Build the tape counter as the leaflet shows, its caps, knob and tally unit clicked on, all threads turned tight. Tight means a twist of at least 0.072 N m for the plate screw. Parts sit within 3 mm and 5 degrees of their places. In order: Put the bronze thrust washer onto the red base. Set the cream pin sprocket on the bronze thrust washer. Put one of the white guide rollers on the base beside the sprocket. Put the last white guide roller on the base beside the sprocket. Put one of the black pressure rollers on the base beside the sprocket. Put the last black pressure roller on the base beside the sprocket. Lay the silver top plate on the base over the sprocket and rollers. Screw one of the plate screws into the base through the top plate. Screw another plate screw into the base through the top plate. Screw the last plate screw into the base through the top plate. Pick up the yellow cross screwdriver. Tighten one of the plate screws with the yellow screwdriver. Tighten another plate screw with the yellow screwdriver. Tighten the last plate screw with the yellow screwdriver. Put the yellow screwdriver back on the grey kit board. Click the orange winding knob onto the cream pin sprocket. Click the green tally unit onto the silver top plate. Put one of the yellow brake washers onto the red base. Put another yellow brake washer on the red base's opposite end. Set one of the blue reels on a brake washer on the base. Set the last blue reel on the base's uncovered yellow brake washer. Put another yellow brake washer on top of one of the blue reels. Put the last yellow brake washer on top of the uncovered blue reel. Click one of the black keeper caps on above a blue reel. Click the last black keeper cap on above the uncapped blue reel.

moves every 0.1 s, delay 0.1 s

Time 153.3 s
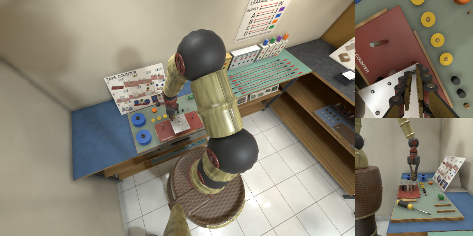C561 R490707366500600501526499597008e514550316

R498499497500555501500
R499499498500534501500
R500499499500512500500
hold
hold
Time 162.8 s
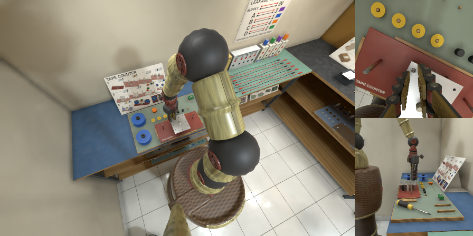C561 R491703365500600501561500579015e517547312

R536481514500487500500
R546488517500484500500
R550494519500482500500
R551498519500481499500
R550499519500481499500
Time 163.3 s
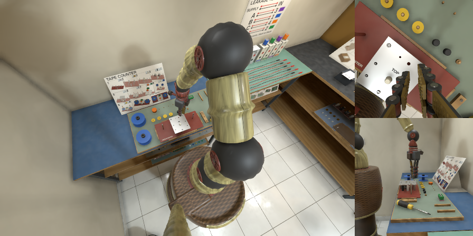C561 R512697374499600501538500593015e527544313

R550499518500481499500
R551499518500481499500
R551503518500481498500
R548509518501482498500
R540523515501485499500
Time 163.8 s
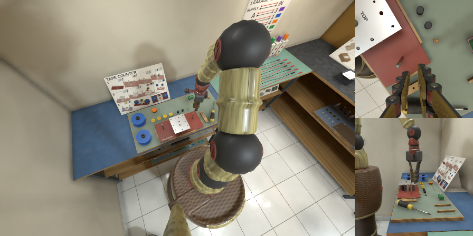C561 R539698384499600500503500600015e539548321

R530535510500489499500
R517536505500493499500
R506528501
R501514499
R500504498
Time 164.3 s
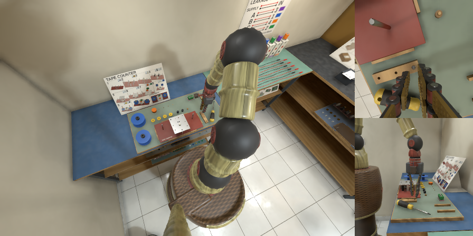C561 R550714388499600499489501599015e543558331

R500499498501500499500
hold
hold
hold
hold
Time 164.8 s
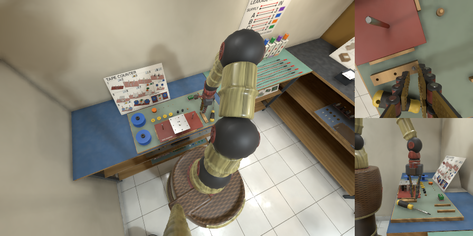C561 R550715388500600500489500599015e543558332

hold
R498498498
hold
hold
hold
R500505499
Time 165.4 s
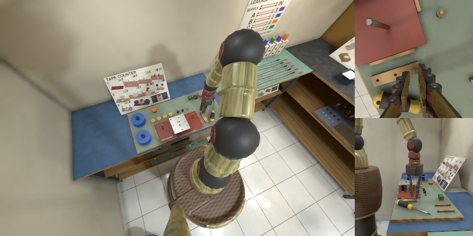C561 R550715388500600500489500599015e543558332

R500511499
R500511499
R500507500
hold
R499500498
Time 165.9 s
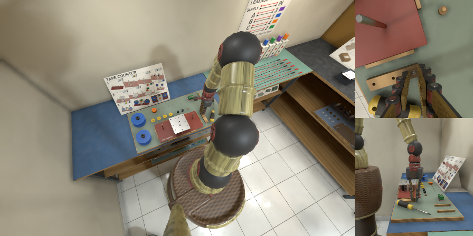C561 R550719388500600500489500599015e544561335

R499500498501500500493
hold
hold
hold
hold
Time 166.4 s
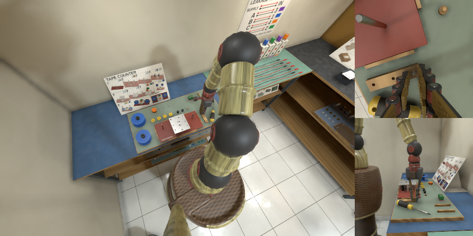C561 R550719388500600500489500599013e543561335

hold
R500499499500500500497
hold
hold
hold
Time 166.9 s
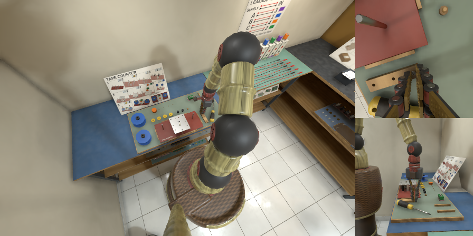C561 R550720388500600500489500599008e544561335

R500492499
R499485499
R499479499500499500500
R497475497500497500500
R492469496500489500500
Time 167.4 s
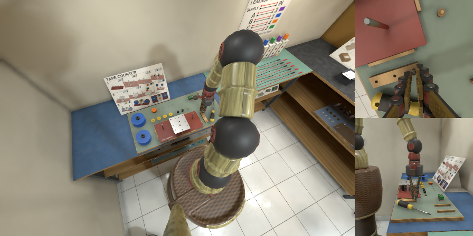C561 R549713388500600501488500599008e543556330

R485466495500480500500
R480472494500475500500
R478480493499472500500
R477488492499470500500
R477491493500469500500
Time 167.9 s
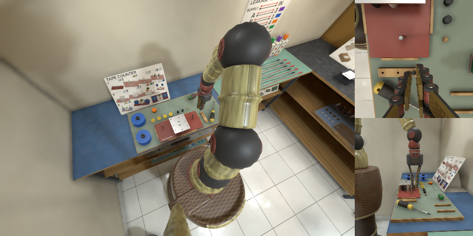C561 R540700386501600500448500585008e537548321

R478493492500470501500
R478495492499470501500
R478496492499470500500
R477496492500470500500
R477496492500470501500
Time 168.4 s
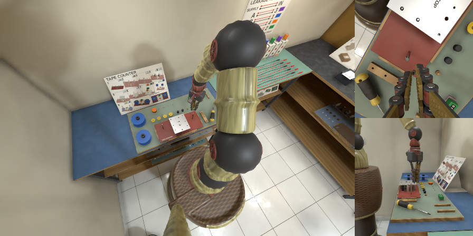C561 R528697382501600500410501543008e532546317

R478497492500470501500
R478498492500470501500
R478500492500471500500
R478503493500471500500
R479506493500471501500
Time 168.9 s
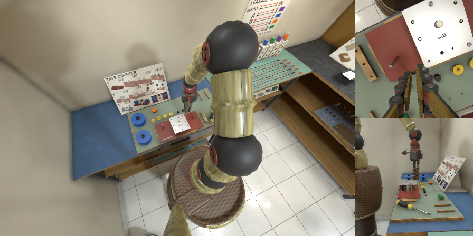C561 R515697378501600501401501487008e526546315

R483512494500477501500
R489515495500484501500
R495510497500492501500
hold
R501499499500500500500
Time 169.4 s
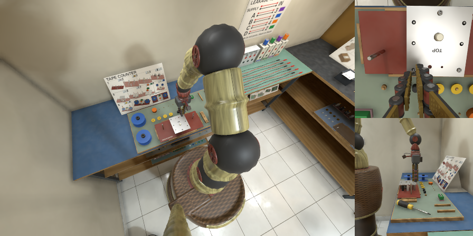C561 R509703376500600500410500457008e524548318

hold
hold
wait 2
R501498499
R502498500
hold
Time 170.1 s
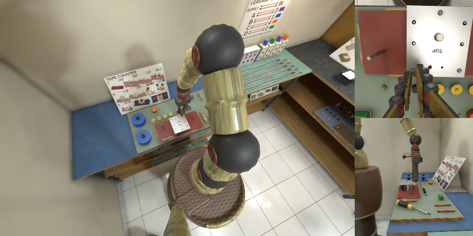C561 R509703376500600500410500457008e524548318

hold
hold
R500500499
R501502498501500501500
R501503498
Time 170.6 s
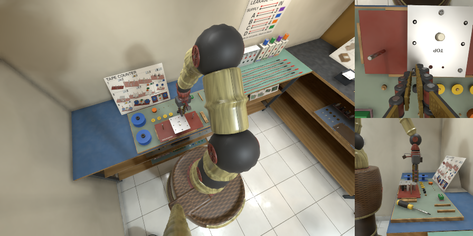C561 R509704376500600501410500457008e524549318

R501503499
R500503500
R500503499
hold
R501500499
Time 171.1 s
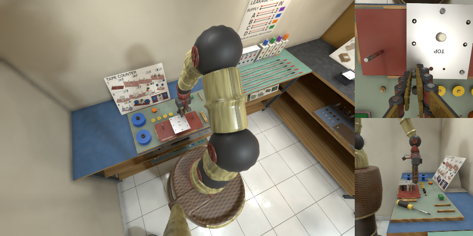C561 R509706376499600501410500457008e524550319

hold
hold
R502499499500525500500
R503499500499550500500
R503499499499558500500
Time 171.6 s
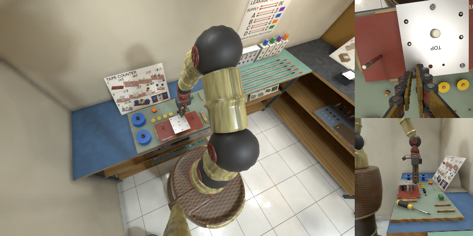C561 R510706376499600501400500492008e524550320

R503498498500559500500
R503498498500559500500
R503498497500559500500
R502498497500559500500
R502499496500559500500
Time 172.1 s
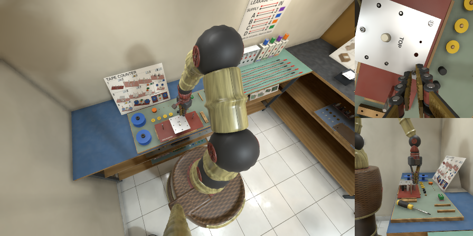C561 R511706375500600501449499586008e524550319

R501499496500559500500
R500499496500559500500
R500499496500559500500
R499499496499559500500
R499499497499559500500
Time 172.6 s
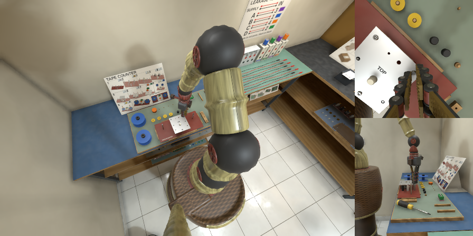C561 R511706374500600501555499583008e524549319

R499499497500555500500
R499499498500534500500
R500499499500512500500
hold
hold
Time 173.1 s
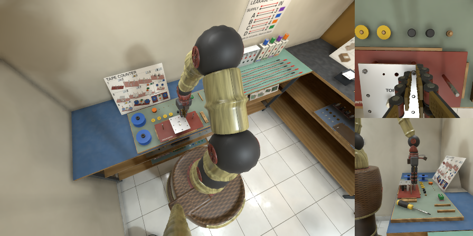C561 R510706373500600500590500544008e524549319

R501499499500499500506
hold
hold
hold
R500498500500496500500
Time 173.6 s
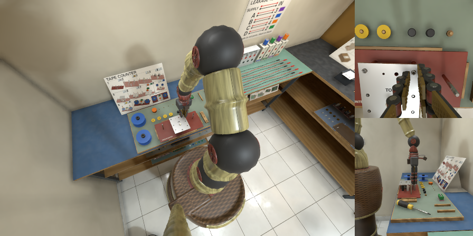C561 R510707373500600500590500544014e524549319

R501498500500475501500
R502498501500453501500
R502499502500443500500
R501499502500441500500
R500498502500441500500
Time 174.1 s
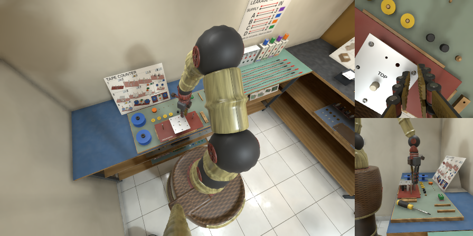C561 R511707374500600500529500596014e524550319

R500498502501441500500
R500499501500441500500
R499499500500441500500
R499498500500441500500
R499498500500441500500
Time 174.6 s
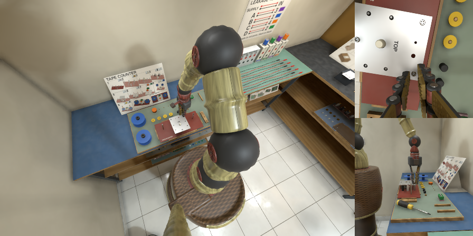C561 R510707375500600501427500568014e524550320

R499499500500441500500
R499499499500441500500
R499499499500440500500
R499499499500440500500
R499499499500441500500
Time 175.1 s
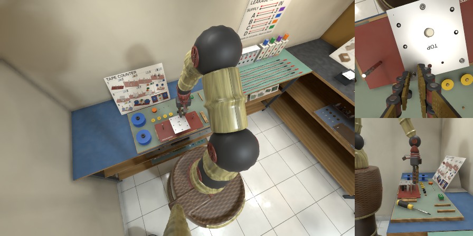C561 R509707375500600501407500463014e523550320

R500499498500441500500
R500499498500441500500
R499499498500441500500
R499499498500441500500
R500499497500441500500
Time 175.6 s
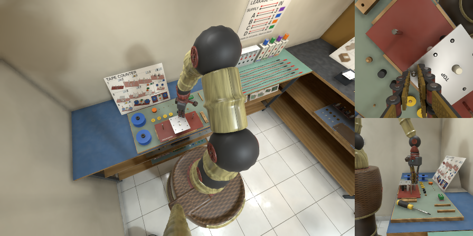C561 R509707375500600500493500400014e523550320

R501498496500441500500
R501498497500441500500
R501498497500441500500
R502499497500441500500
R503499498500441500500
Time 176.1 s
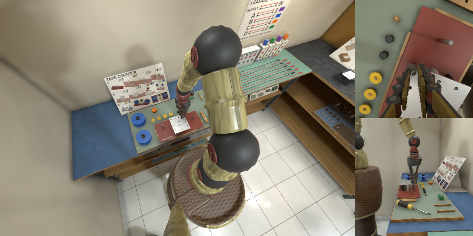C561 R509707373500600500587500450014e523550319

R503499498500445500500
R502498498500466501500
R501498499500488501500
hold
hold
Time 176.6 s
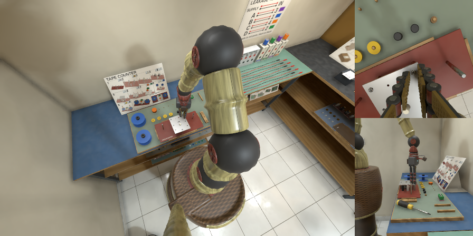C561 R510707373500600500600500501014e524549319

R500499499501500500493
hold
R501498499500500500500
R501498499
hold
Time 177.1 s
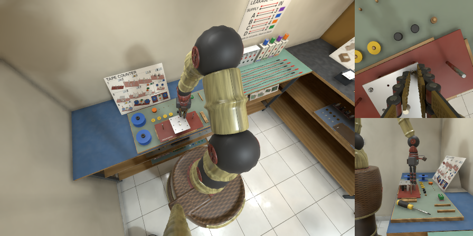C561 R510707373500600501600500501009e524549319

hold
hold
R501499499500500500497
R500499499500504500500
R499499499500525500500
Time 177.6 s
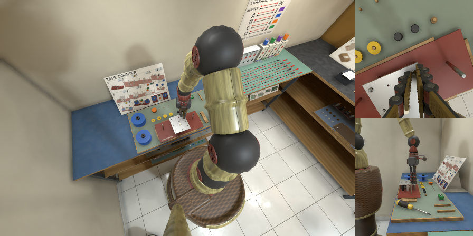C561 R510707373500600501600500499008e524549319

R498499500500547500500
R498499501500557500500
R498499501500559500500
R499499502500560500500
R500499502500560500500
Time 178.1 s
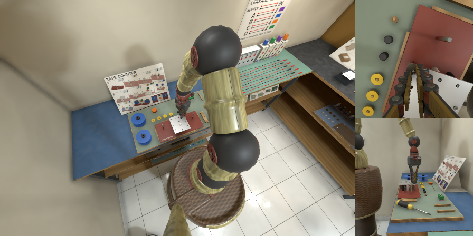C561 R508707374500600500552500414008e523550319

R500499502500559500500
R501499502500559500500
R502499502501559500500
R503499502501559500500
R503499501500559500500
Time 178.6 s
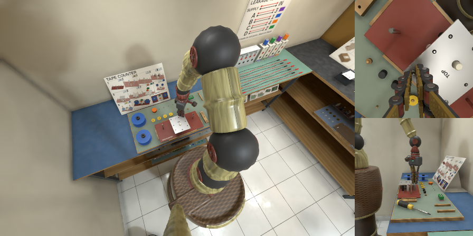C561 R508707376500600501445501416008e523550320

R503499501500560500500
R504499500500560500500
R504499500500559500500
R504499499500559500500
R504499498500559500500
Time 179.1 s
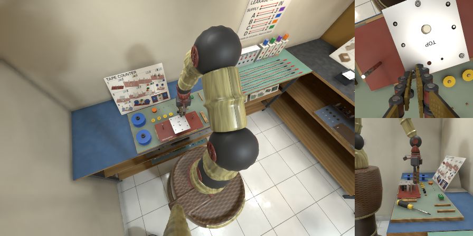C561 R510707376500600500401500514008e524550320

R503499497500559500500
R503499497500559500500
R502499496500559500500
R502499496500559499500
R501499496500559499500
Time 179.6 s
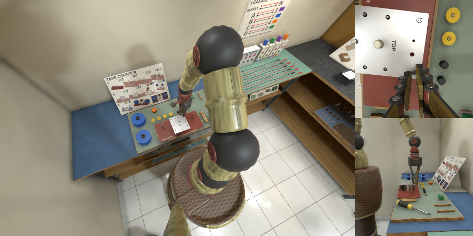C561 R511707375500600500469500595008e524550320

R500499496500559500500
R500499496500559500500
R499499496500559500500
R498499496500559500500
R498499497500555500500
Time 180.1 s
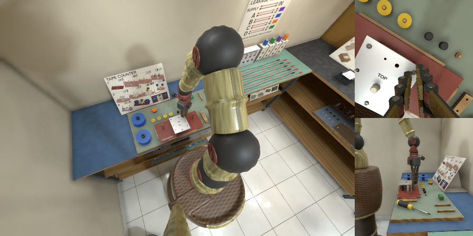C561 R511707373500600500572500569008e524550319

R499499498500534500500
R500499499500512500500
hold
hold
R501499499500500500506
